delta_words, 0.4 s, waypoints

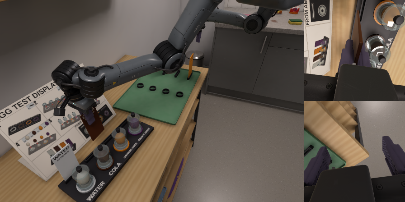R 254 527 1273, 0 100 0, 81 0 58, 94. L -258 501 522, 5 100 8, 85 0 -53, 7. Base. Camera 680, -3 63 78, 100 4 0

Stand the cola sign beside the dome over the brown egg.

R right 0 L left 22 down 24 near 61 tipaway 0 close 7 B500500500
